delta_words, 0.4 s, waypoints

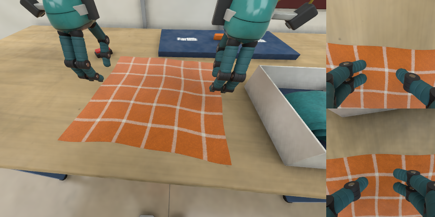R 124 166 218, 0 100 -1, -16 -1 -99, 37, tips 0 -27 145, 12 27 147, -12 26 147. L -155 166 258, 0 100 0, 16 0 99, 44, tips 0 32 145, 12 -29 147, -12 -29 147. Base. Head 5 52. Camera 231, 0 78 62, 100 0 0

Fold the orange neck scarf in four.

R down 32 tipaway 0 open 1t500500500m500500500 L left 1 down 32 tipaway 0 close 14t500491499i500508499m500508499
